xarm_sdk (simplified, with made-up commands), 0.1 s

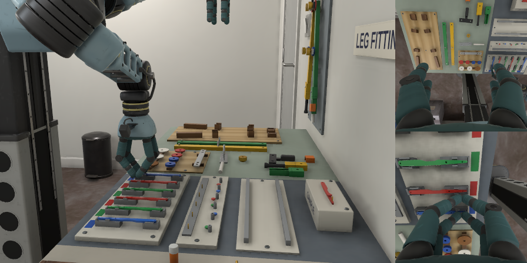R 266 -139 30, 0 0 -100, -100 2 0, 0, tips 19 -5 131, 19 8 130, -19 8 131, -19 -7 131. L 434 126 386, 0 0 -100, 0 -100 0, 112, tips 19 66 131, 19 -66 131, -19 -66 131, -19 66 131. Base. Camera 515 -957 316, -13 97 -23, 99 13 -1
right.set_servo_cartesian([266.2, -138.6, 29.7, -179.8, 0.1, -91.3])
right.set_gripper_position(0)
right.move_thumb(18.6, -5.1, 131.1)
right.move_index(18.6, 8.2, 130.4)
right.move_middle(-18.6, 7.8, 131.2)
right.move_ring(-18.6, -6.8, 131.3)
left.set_servo_cartesian([433.8, 125.9, 386.1, -179.9, 0.1, 0.0])
left.set_gripper_position(850)
left.move_thumb(18.6, 66.1, 131.0)
left.move_index(18.6, -66.1, 131.0)
left.move_middle(-18.6, -66.1, 131.0)
left.move_ring(-18.6, 66.1, 131.0)
base.move(0.0, 0.0, 0.0)

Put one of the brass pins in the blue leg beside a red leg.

right.set_servo_cartesian([265.1, -138.9, 29.3, -180.1, 0.1, -90.7])
right.move_thumb(18.6, -2.8, 130.1)
right.move_index(18.6, 6.0, 129.5)
right.move_middle(-18.6, 4.2, 129.7)
right.move_ring(-18.6, -3.3, 130.0)
left.set_servo_cartesian([433.7, 125.9, 386.2, -179.9, 0.1, 0.0])
base.move(-0.1, 0.0, 0.0)
